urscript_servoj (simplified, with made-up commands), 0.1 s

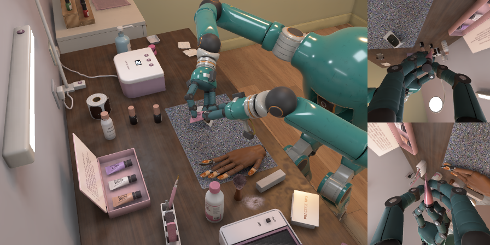R joints 139 97 -87 120 -93 36 66, 619 -171 157, 67 53 -52, -71 27 -65, 6, tips 0 -15 145, 12 6 145, -12 11 146. L joints 128 48 -59 84 -76 54 60, 615 -125 187, 21 -81 -55, 96 4 29, 9, tips 0 13 145, 12 -13 146, -12 -14 146. Torso joints 212. Camera 1111 417 818, -44 -60 -67, -77 63 -5
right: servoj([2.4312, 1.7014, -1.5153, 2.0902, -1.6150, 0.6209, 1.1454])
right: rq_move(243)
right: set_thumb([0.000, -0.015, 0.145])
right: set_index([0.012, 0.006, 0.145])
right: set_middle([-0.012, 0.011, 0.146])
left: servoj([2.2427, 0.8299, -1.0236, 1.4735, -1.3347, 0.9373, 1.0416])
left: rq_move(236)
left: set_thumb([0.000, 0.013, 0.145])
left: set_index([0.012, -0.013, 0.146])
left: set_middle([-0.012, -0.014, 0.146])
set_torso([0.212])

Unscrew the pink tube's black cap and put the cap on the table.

right: servoj([2.4087, 1.7160, -1.5176, 2.1533, -1.8197, 0.5864, 1.3388])
right: rq_move(255)
right: set_thumb([0.000, 0.011, 0.131])
right: set_index([0.012, -0.013, 0.135])
right: set_middle([-0.012, -0.010, 0.136])
left: servoj([2.2646, 0.8436, -1.0719, 1.4742, -1.2968, 0.9054, 1.3804])
left: rq_move(255)
left: set_thumb([0.000, 0.001, 0.140])
left: set_index([0.012, -0.003, 0.143])
left: set_middle([-0.012, -0.003, 0.142])
set_torso([0.214])
